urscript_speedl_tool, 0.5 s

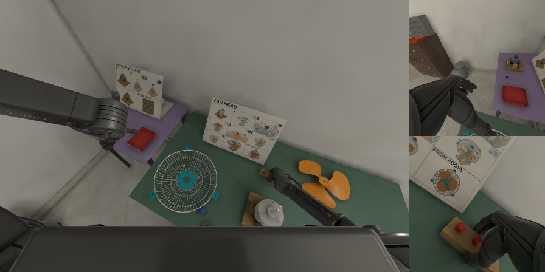R 383 774 270, -5 100 8, 55 -4 84, 35, tips 12 9 104, 20 57 106, 5 56 106, -9 35 47, -18 35 43. L -286 389 279, 10 87 48, 95 -22 20, 81, tips 13 10 103, 18 -89 104, 3 -90 105, -11 -90 102, -24 -88 86. Base. Head 0 54. Camera 789, 0 81 58, 100 0 0

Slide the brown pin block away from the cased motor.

speedl(in_tool([0.001, 0.000, 0.001, 0.00, 0.03, 0.01]), a=5) # right
rq_move(131) # right
set_thumb([-0.002, -0.045, 0.006]) # right
set_index([0.002, 0.024, 0.005]) # right
set_middle([0.001, 0.026, 0.008]) # right
set_ring([0.000, 0.000, 0.000]) # right
set_little([0.000, 0.000, 0.000]) # right
speedl(in_tool([0.000, 0.000, 0.000, 0.00, 0.00, 0.00]), a=5) # left
rq_move(0) # left
set_thumb([0.000, 0.000, 0.000]) # left
set_index([0.000, 0.000, 0.000]) # left
set_middle([0.000, 0.000, 0.000]) # left
set_ring([0.000, 0.000, 0.000]) # left
set_little([0.000, 0.000, 0.000]) # left
set_base([0.000, 0.000, 0.000])
set_head([0.00, 0.00])
